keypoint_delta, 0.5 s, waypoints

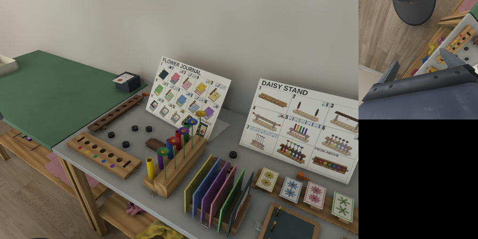R -443 331 416, 0 100 0, -30 0 95, 110. Base. Camera 727, -1 60 80, 100 2 0

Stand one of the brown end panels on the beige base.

R501500501499501499499501499 B623400638
